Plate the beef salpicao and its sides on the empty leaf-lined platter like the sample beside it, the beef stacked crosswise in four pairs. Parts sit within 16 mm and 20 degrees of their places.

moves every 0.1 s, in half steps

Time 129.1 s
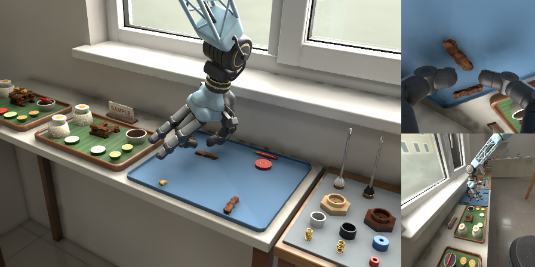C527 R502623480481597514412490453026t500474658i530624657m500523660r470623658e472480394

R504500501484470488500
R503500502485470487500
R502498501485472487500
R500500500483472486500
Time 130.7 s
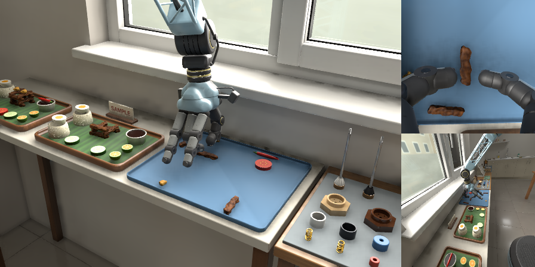C527 R505625479510599486447493416026t500474658i530624657m500523660r470623658e457474417

R503528500t500505500m500495500
R503528500m500495500
R500516500t500504500m500495500
R499504502t500503500m500495500
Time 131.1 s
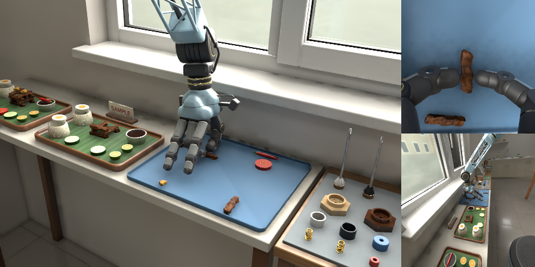C527 R505629479510599486447493416017t500478658i530624657m500519660r470623658e459478419

R499502502t500503500m500495500
Rt500504500m500495500
Rt500504500m500495500
Rt500500499i500499501m500498499r500501499
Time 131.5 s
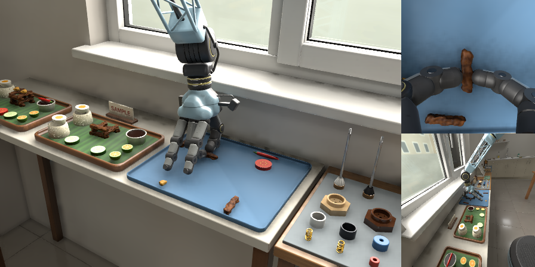C527 R505629479510599486447493416011t500481659i530624657m500515661r470623658e458478419

Rt500500498i500496504m500497497r500498502
Ri500495505r500496503
Rt500502499i500493506m500496498r500496504
Ri500494505r500497503
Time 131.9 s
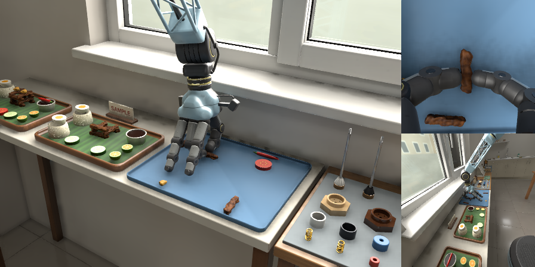C527 R505630479510599486447493416012t500480658i530619662m500515660r470618663e459478419

R500496500i500497502m500497500
R500494500i500498501m500497499
R500492500r500501499
R498488499r500503497
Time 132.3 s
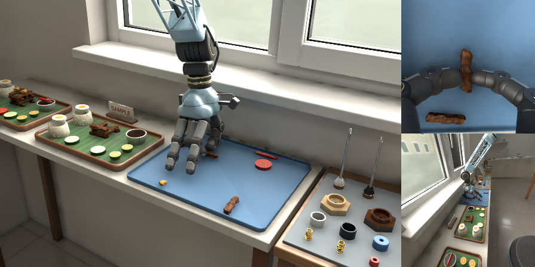C527 R505628479510599486447493416011t500480658i530615664m500515661r470616665e458477419

R493474503
R484460506i500501499r500504496
R457458519i500502499
R431462532r500506495
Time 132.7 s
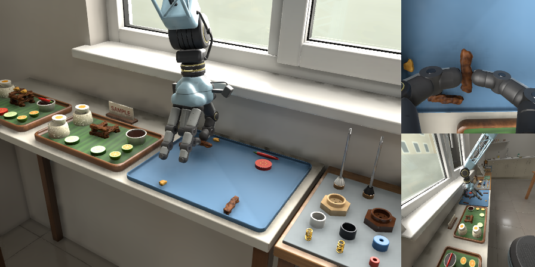C527 R499621482510599486447494416011t500480658i530617663m500515661r470614666e455471418

R411474542499498502500t500501500i500502499
R406482543
R403490544m500498499
R402492546i500501499r500505496
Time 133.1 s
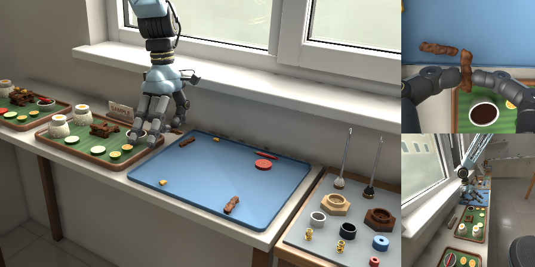C527 R479617491510599486447493415011t500480659i530618662m500514660r470616664e447465425

R402494546t500502499
R403496544
R403496544
R403496544
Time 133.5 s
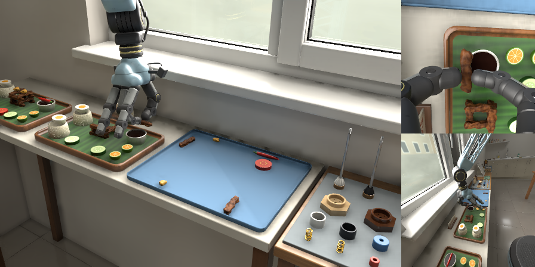C527 R458616500510599486447493415011t500480659i530619662m500514660r470621661e437462433

R404498545
R408500543
R419506535
R436512528
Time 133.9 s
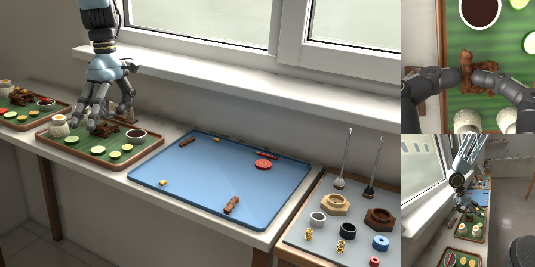C527 R440617509510598486447493415011t500480659i530619662m500514660r470621660e428462441

R460518518
R481520509
R493514503
hold
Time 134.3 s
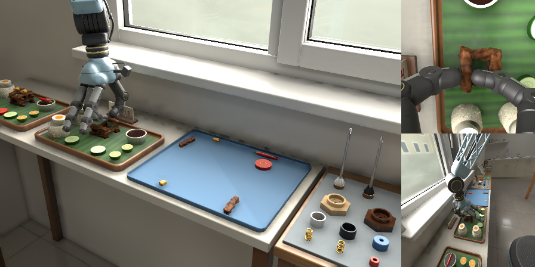C527 R436620511510598486447493415011t500480659i530619662m500514660r470621660e426465444

hold
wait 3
R503500500
hold
hold
